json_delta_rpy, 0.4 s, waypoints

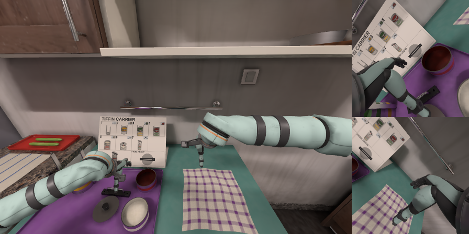R 527 -71 245, 0 0 -100, 100 0 0, 81, tips 13 -10 103, 18 89 104, 3 90 105. L 516 254 112, -1 1 -100, -100 0 1, 81, tips 12 25 95, 18 -103 96, 3 -104 97. Base. Camera 171 5 577, 90 4 -43, 4 -100 -1

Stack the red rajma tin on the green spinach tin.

{"right": {"position": {"x": -0.4, "y": -0.3, "z": 0.1}}, "left": {"position": {"x": 40.0, "y": -70.8, "z": -16.4}, "rotation": {"roll": -0.7, "pitch": 0.0, "yaw": -1.7}, "thumb": {"thumb_x": -0.1, "thumb_y": 0.1, "thumb_z": -0.1}, "index": {"index_x": 0.0, "index_y": -0.2, "index_z": -0.1}, "middle": {"middle_x": 0.1, "middle_y": 0.5, "middle_z": 0.6}}, "base": {"forward": 0.0, "left": 0.1, "turn_left": 0.0}}
